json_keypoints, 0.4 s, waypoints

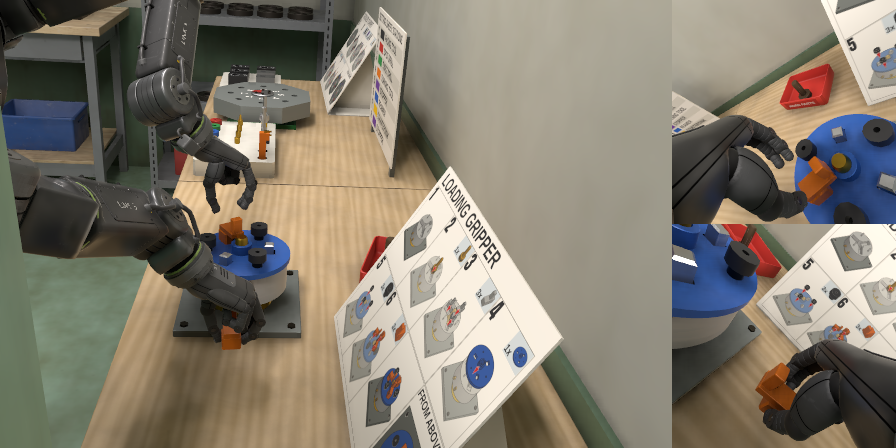R 488 -158 915, 0 0 -100, 99 11 0, 21, tips 13 23 104, 20 57 105, 6 56 105, -8 34 48, -18 34 44. L 472 43 1020, 1 1 -100, -87 -49 -1, 32, tips 12 -17 104, 20 -61 105, 5 -62 105, -8 -34 55, -18 -32 50. Base. Camera 538 -916 1447, 10 90 -43, 99 -7 7
{"right": {"points": [487.7, -158.5, 1034.7, 467.6, -160.7, 914.7, 508.3, -156.1, 914.8], "thumb": [12.7, 22.8, 104.2], "index": [19.5, 56.5, 105.1], "middle": [5.7, 56.2, 105.2], "ring": [-8.0, 33.7, 48.3], "little": [-18.0, 34.1, 43.6]}, "left": {"points": [471.2, 42.0, 1139.5, 449.3, 30.3, 1019.3, 494.8, 55.8, 1019.8], "thumb": [12.4, -17.1, 104.3], "index": [19.8, -61.4, 105.3], "middle": [5.2, -62.2, 105.3], "ring": [-8.5, -34.2, 55.3], "little": [-18.1, -32.4, 49.6]}, "base": [0.0, 0.0, 0.000]}

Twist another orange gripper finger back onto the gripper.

{"right": {"points": [487.9, -158.0, 1036.8, 475.1, -159.1, 916.8, 501.1, -156.4, 916.8], "thumb": [14.4, 41.5, 98.4], "index": [18.7, 48.8, 103.1], "middle": [5.2, 46.4, 101.4], "ring": [-8.0, 34.8, 47.5], "little": [-17.8, 34.2, 43.4]}, "left": {"points": [472.8, 65.6, 1129.7, 448.7, 58.5, 1009.5, 498.6, 74.7, 1010.0], "thumb": [12.2, -17.2, 104.3], "index": [19.8, -61.3, 105.3], "middle": [5.2, -62.9, 105.1], "ring": [-8.5, -34.2, 55.1], "little": [-17.6, -32.6, 48.9]}}
